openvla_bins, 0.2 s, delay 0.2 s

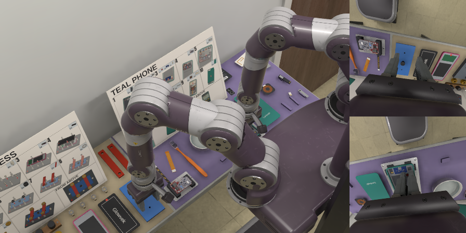R 234 55 1629, 5 58 81, -79 53 -33, 9. L -79 251 1442, 4 58 81, -78 53 -34, 45. Base. Camera 1401, -4 -59 -81

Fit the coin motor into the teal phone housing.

128 128 128 128 128 128 18 128 128 128 128 128 128 122 128 128 128
